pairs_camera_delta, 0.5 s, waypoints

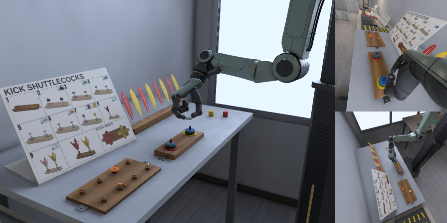R 79 30 1284, 10 99 -2, -93 9 -35, 13, tips 22 33 128, 23 76 131, 8 53 81, -13 50 72. Base. Camera 1344, 1 -95 -31

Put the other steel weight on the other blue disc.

position x=+5 y=+17 z=-10 rotation rx=+0.1 ry=+0.0 rz=+0.1 grip=-3 thumb thumb_x=+0 thumb_y=+1 thumb_z=-1 index index_x=+0 index_y=-4 index_z=-2 middle middle_x=+0 middle_y=+0 middle_z=+0 ring ring_x=+0 ring_y=+0 ring_z=+0 | base forward=+0 left=+0 turn_left=+0.0
